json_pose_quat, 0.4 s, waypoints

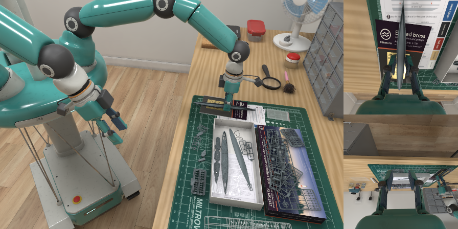R 539 108 924, 28 34 -90, -76 64 0, 40. L 507 571 771, 0 0 -100, 71 -71 0, 23. Camera 978 -24 1402, -60 41 -69, 57 82 0
{"right": {"position": [0.539, 0.108, 0.924], "rotation": [0.204, -0.410, 0.883, 0.097], "gripper": 0.040}, "left": {"position": [0.507, 0.571, 0.771], "rotation": [0.000, 0.924, 0.383, 0.000], "gripper": 0.023}}

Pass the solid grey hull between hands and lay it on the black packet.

{"right": {"rotation": [0.201, -0.411, 0.884, 0.094]}, "left": {"position": [0.507, 0.571, 0.772], "rotation": [0.001, 0.923, 0.385, 0.001], "gripper": 0.036}}
